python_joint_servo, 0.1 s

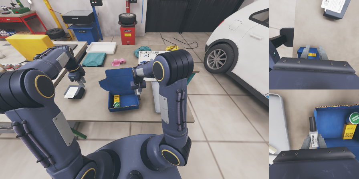R joints -35 39 -33 98 0 50 11, 478 -146 994, 0 -1 -100, 5 100 -1, 27. L joints -28 36 -38 71 1 78 -99, 542 232 1131, 0 0 -100, 100 -8 0, 32. Torso joints 580. Base. Camera 48 -17 1588, 61 -14 -78, -23 -97 0
right.servo_j([-0.605, 0.688, -0.571, 1.708, -0.005, 0.875, 0.190])
right.gripper.move(0.027)
left.servo_j([-0.485, 0.622, -0.658, 1.237, 0.016, 1.360, -1.727])
left.gripper.move(0.032)
torso.move(0.580)
base.move(0.000, 0.000, 0.000)

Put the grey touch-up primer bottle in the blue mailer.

right.servo_j([-0.693, 0.789, -0.536, 1.614, 0.032, 0.914, 0.324])
right.gripper.move(0.018)
